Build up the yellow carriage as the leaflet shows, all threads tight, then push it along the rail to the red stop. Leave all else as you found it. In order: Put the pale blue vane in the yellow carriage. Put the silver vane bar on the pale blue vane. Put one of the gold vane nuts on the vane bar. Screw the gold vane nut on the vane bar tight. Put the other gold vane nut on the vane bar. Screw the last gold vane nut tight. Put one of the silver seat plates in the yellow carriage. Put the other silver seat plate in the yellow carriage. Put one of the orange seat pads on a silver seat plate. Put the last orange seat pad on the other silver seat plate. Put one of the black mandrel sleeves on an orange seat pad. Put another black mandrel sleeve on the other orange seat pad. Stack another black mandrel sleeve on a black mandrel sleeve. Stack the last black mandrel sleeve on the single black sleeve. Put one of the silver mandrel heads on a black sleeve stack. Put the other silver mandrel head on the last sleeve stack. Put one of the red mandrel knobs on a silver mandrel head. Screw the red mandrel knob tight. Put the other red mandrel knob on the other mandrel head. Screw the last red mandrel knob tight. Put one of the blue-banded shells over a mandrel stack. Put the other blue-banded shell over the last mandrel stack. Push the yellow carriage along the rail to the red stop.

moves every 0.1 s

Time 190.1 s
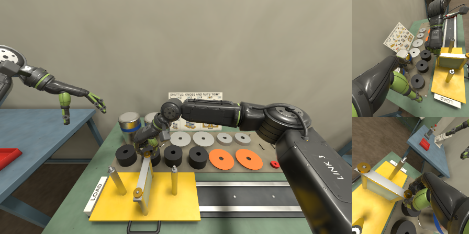C535 R476597326500600497400500500018t514524624i517569626m506544570r490542562l478541556e572545309 L419559339516597482424500435096t515512623i521394624m504394625r487393622l472396602e384556275 E500534

Rt483506500i516494500
Rt486509499i512492499
Rt495510499i504491499
Rt505512499i497489498
Rt510513499i493487497
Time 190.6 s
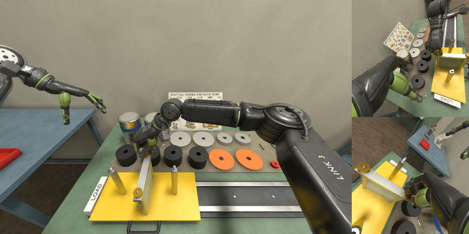C535 R475597326500600497400500500002t500535623i530559625m506544570r490542562l478541556e572545309 L419559339516597481424500435096t515512623i521394624m504394625r487393622l472396602e384556275 E500534

Rt511507500i494490497
Ri494491497
Rt511506499i494491497
Rt511507498i493491496
Rt512508497i492491496
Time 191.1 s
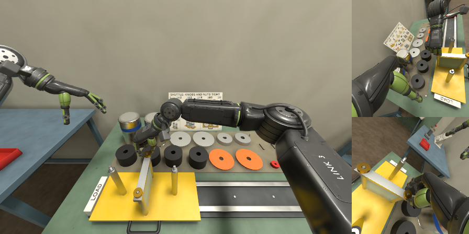C535 R475597326500600497400500500006t505532624i526562626m506544570r490542562l478541556e572545309 L419559339516597481424500435096t515512623i521394624m504394625r487393622l472396602e384556275 E500534

R502500499t512509497i492490496
Rt512510496i493489496
Rt511512496i495488496
hold
Rt504499500i498500500
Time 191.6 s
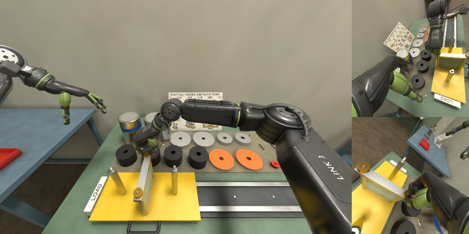C535 R476597326500600497400500500011t516529624i515565626m506544570r490542562l478541556e572545309 L419559339516597481424500435096t515512623i521394624m504394625r487393622l472396602e384556275 E500534

Rt502496500i499503500
R501499498t501495500i499504500
Rt497496499i503503499
Rt489499500i509500500
Rt484504500i515496500
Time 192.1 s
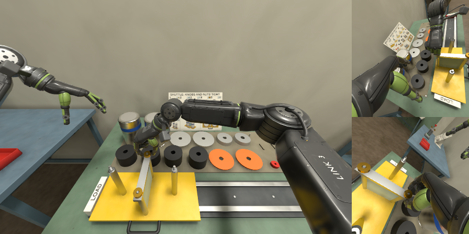C535 R476597326500600497400500500018t510524624i521569626m506544570r490542562l478541556e572545309 L419559339516597482424500435096t515512623i521394624m504394625r487393622l472396602e384556275 E500534

Rt484508500i515492500
Rt491509499i508491499
Rt501511499i499490498
Rt508513499i493488497
Rt510512499i493488497
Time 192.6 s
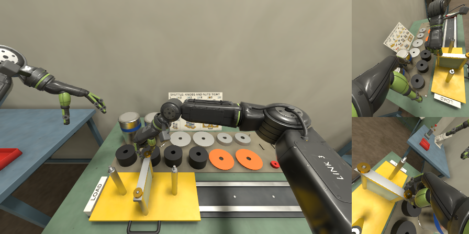C535 R475597326500600497400500500002t501535624i530559625m506544570r490542562l478541556e572545309 L419559339516597481424500435096t515512623i521394624m504394625r487393622l472396602e384556275 E500534

Rt510507500i494490498
Rt511507499i494491497
Rt511507498i493491496
Rt512507498i493491496
Rt513508497i493490496
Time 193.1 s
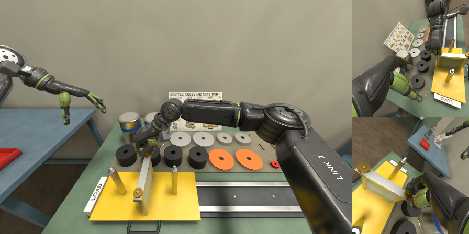C535 R475597326500600497400500500007t505531624i525562626m506544570r490542562l478541556e572545309 L419559339516597481424500435096t515512623i521394624m504394625r487393622l472396602e384556275 E500534

Rt513510497i493490496
Rt513511496i494489496
Ri495488496
Rt509513496i498487496
Rt504498500i498502500
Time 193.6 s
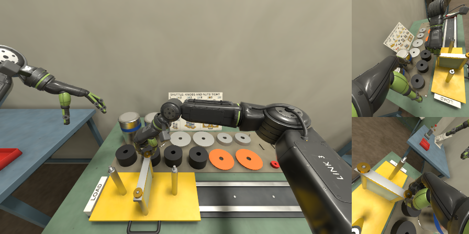C535 R475597326500600497400500500012t515528624i515565626m506544570r490542562l478541556e572545309 L419559339516597481424500435096t515512623i521394624m504394625r487393622l472396602e384556275 E500534

Rt502495500i499505500
Rt499495500i500504500
Rt492497500i506502500
Rt486503500i513497500
Rt484507500i516493500
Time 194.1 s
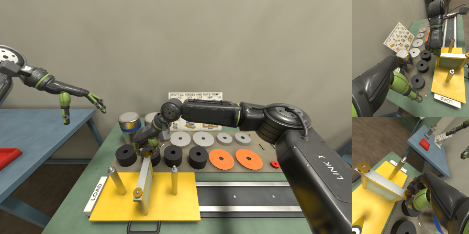C535 R475597326500600497400500500016t506525624i524568626m506544570r490542562l478541556e572545309 L419559339516597482424500435096t515512623i521394624m504394625r487393622l472396602e384556275 E500534

Rt488509499i511492499
Rt498510500i503491499
Rt506512499i495489497
Rt510513499i492487497
Rt511507499i494490497
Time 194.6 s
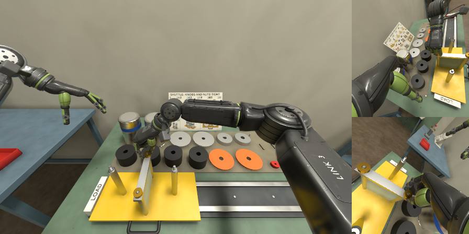C535 R475597326500600497400500500002t500535624i529560626m506544570r490542562l478541556e572545309 L419559339516597481424500435096t515512623i521394624m504394625r487393622l472396602e384556275 E500534

Ri494490497
Rt512506498i494491496
Rt512507498i493491496
Rt513507498i493491496
Rt514508497i493490496
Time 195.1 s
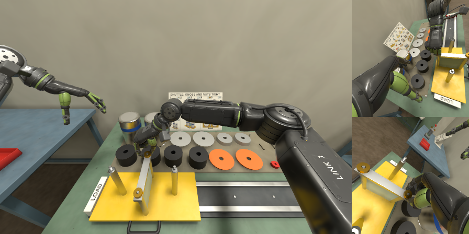C535 R475597326500600497400500500007t505532623i523563626m506544570r490542562l478541556e572545309 L419559339516597481424500435096t515512623i521394624m504394625r487393622l472396602e384556275 E500534

Rt514509497i493489496
Rt514510497
hold
Rt508497501i497501500
Rt507494500i498504500
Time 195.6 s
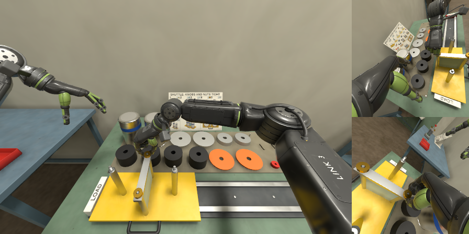C535 R476597326500600497400500500012t511528624i515566626m506544570r490542562l478541556e572545308 L419559338516597481424500435096t515512623i521394624m504394625r487393622l472396602e384556275 E500534

Ri498505500
R501499499500500500500t498497500i504503500
Rt489501500i511499500
Rt483505500i515495500
Rt485508500i514492500
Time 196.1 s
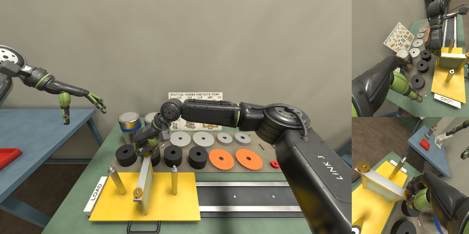C535 R475597326500600497400500500014t503527624i527566626m506544570r490542562l478541556e571545309 L419559339516597481424500435096t515512623i521394624m504394625r487393622l472396602e384556275 E500534

Rt493509500i506491499
Rt503511500i498489498
Rt510513499i493487497
Rt511508499i493490497
Rt511507499
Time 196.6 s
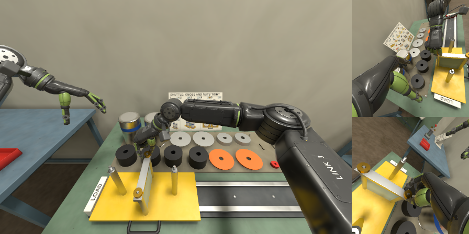C535 R475597326500600497400500500003t502534624i529559626m506544570r490542562l478541556e571545309 L419559339516597481424500435096t515512623i521394624m504394625r487393622l472396602e384556275 E500534

Ri494491496
Rt511507498i493491496
R502499499t513507498i493491496
Rt514508497i493491496
Rt514509497i493490496
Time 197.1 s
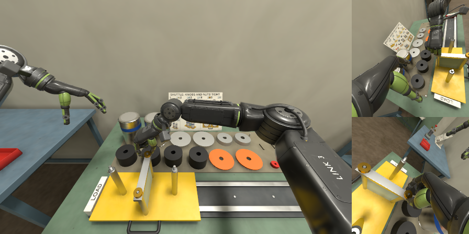C535 R475597326500600497400500499007t505532623i523563626m506544570r490542562l478541556e572545309 L419559339516597482424500435096t515512623i521394624m504394625r487393622l472396602e384556275 E500534

Rt514510497
Rt514511497i496488496
Rt510511497
Rt508505498i499493498
Rt506496500i498501500
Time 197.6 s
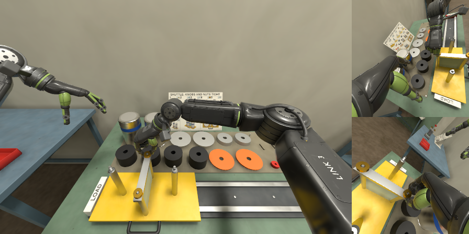C535 R476597326500600497400500500010t511530623i516565626m506544570r490542562l478541556e572545308 L419559339516597481424500435096t515512623i521394624m504394625r487393622l472396602e384556275 E500534

Rt506493500i498505500
hold
Rt501497500
Ri500501499
Rt499499501i501500500
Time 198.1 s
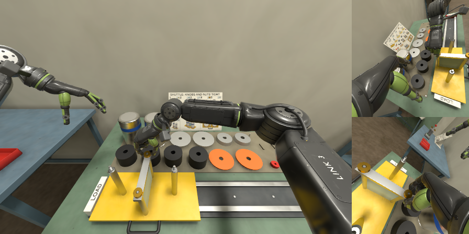C535 R476597326500600497400500500019t516523623i515569625m506544570r490542562l478541556e572545309 L419559339516597481424500435096t515512623i521394624m504394625r487393622l472396602e384556275 E500534

Rt500501500i500500501
Rt499500500i500501500m500499503r500500502l500499501
Rt499500501m500499504l501498503
Rt499499501
R501499498501498500500m500500502r500500502l501499503
R501499498501495500500r500499501
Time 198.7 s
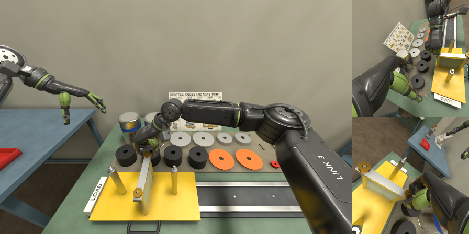C535 R476597326501600497400501499019t515523625i515571625m506543574r490542564l479539559e572545309 L419559339516597481424500435096t515512623i521394624m504394625r487393622l472396602e384556275 E500534

R501499498502494500500r500499501l500500501
R501498498502494501500r500499501
R501498498501495501500
R501499499501498500500
hold
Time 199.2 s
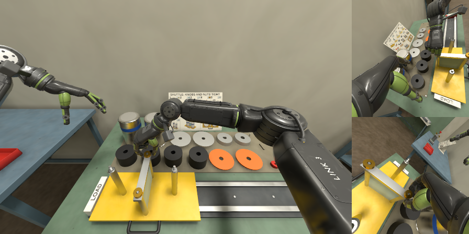C535 R475597326500600500401500490019t515523625i515571625m506543574r490541566l479539560e571547309 L419559339516597481424500435096t515512623i521394624m504394625r487393622l472396602e384556275 E500534

hold
Rt500503500i500498500
Rt500513500i501489500
Ri501489500
Rt500511500i501489500
Rt501510497i501491497m500500499l500500499
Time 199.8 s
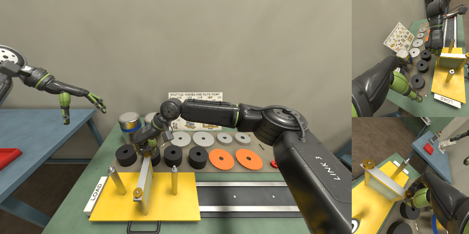C535 R475597326500600500401500490012t515528626i515566627m506543574r490541566l479539560e571547309 L419559339516597482424500435096t515512623i521394624m504394625r487393622l472396602e384556275 E500534

Rt502523491i503478491m500500497r500500497l500500498
Rt504534483i506467483l501500497
Rt503535484m500500497
Rt503537483i507465483m500500497r500500497l501501497
Rm500500497
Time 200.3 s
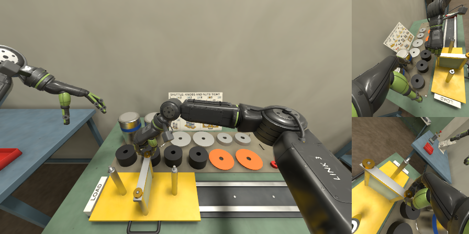C535 R475597326500600500400500490010t516529624i515565625m507544570r490541562l479539556e571547309 L419559339516597481424500435096t515512623i521394624m504394625r487393622l472396602e384556275 E500534

Rm500500497r500500497l501500498
Rm500500497r500500497l500500498
R501498498500503500500
R502498498500506501500m500500497r500501497l500500498
R502498498500508501500
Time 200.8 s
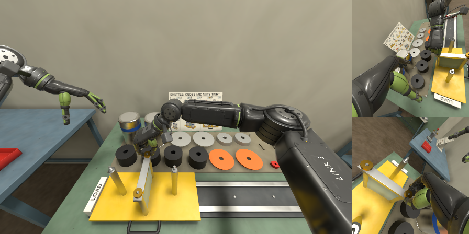C535 R476597326500600500400500496010t515530624i515565625m507544566r490541558l479539553e572546309 L419559339516597481424500435096t515512623i521394624m504394625r487393622l472396602e384556275 E500534

R501498499500509500500m500500497l500501498
R501498499500509500500
R501497499500509500500m500501498r499501499
R501498499500509500500e500489498
R501498499500509501500t507537483r499501499l500501499
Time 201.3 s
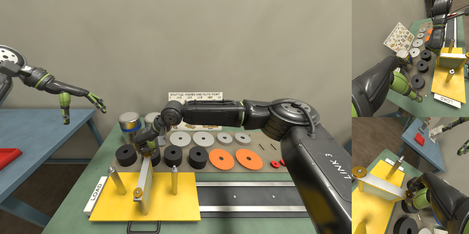C535 R475597325500600500401500514010t511530624i516564625m507545563r490542556l478541551e573541308 L419559339516597481424500435096t515512623i521394624m504394625r487393622l472396602e384556275 E500534

R501497500500509501500
R501497500500509500500
R501498500501509500500t510537484r500501500
R501498500501509500500
R501498500500509500500t512537484
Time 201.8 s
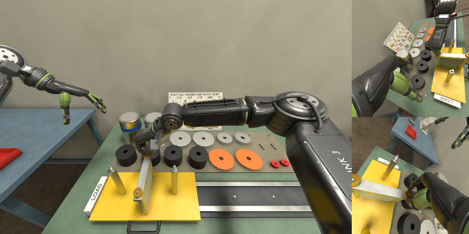C535 R475597326499600500405499530009t509530624i516564625m507545563r490543556l478541551e573536307 L419559339516597482424500435096t515512623i521394624m504394625r487393622l472396602e384556275 E500534

R501498500500510500500e495488498
R501498500500508500500t514537483i506466484
R501498499500505500500
R501498499500504500500
R501498499500504500500
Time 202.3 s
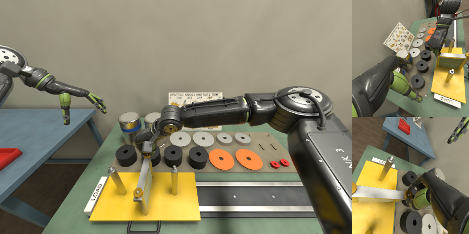C535 R475597326499600500409499541010t509530624i516564625m507545563r490543556l478541551e572533306 L419559339516597481424500435096t515512623i521394624m504394625r487393622l472396602e384556275 E500534

R501498499500503500500t516538483i506467484
R501498499501503500500
R501498499500504500500
R501498499500504500500
R501498499500504500500
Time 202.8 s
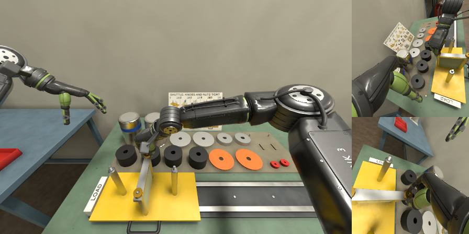C535 R475597326499600500411499546010t510529624i516564625m507545563r490543556l478541551e572532306 L419559339516597481424500435096t515512623i521394624m504394625r487393622l472396602e384556275 E500534

R501498499500504500500t517538482
R501498499500503500500
R501498499500503500500
R501498499500504500500
R501498498500504499500
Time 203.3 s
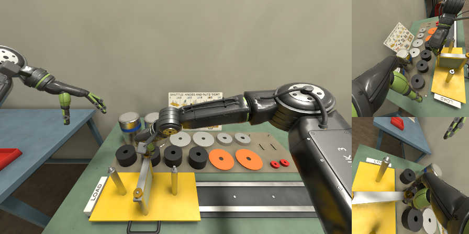C535 R475597326499600500414500550010t512529624i516564625m507545563r490543556l478541551e571531306 L419559339516597481424500435096t515512623i521394624m504394625r487393622l472396602e384556275 E500534

R501499499500499500500
R501499499
Rt516539481i506468485
hold
hold
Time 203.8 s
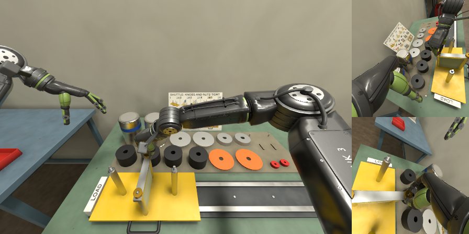C535 R475597326499600500412499548010t514529625i515564625m507545563r490543556l478541551e571531306 L419559339516597481424500435096t515512623i521394624m504394625r487393622l472396602e384556275 E500534

Rt509525492i503480493
Rt501504499i501496499
Rt498498500i500502500
Rt499497500i501504500
Rt500492499i500508500m500500502r500499501l500499501
Rt502490499i500511500m500499506r500500503
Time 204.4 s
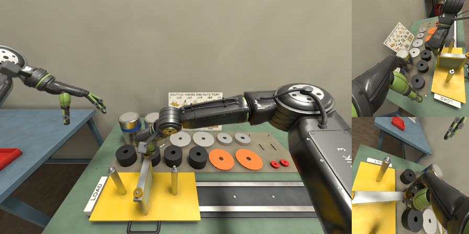C535 R475597326499600500413500549017t513525625i516568625m507545563r490543556l478541551e571531306 L419559339516597481424500435096t515512623i521394624m504394625r487393622l472396602e384556275 E500534

Rt502493500i499505500m500498507r500498506l500499504
Rt502498500m500499507r500499504l501499504
Rt501502500m499500506r500497504l501499506
Rr500498504
Rl501500504
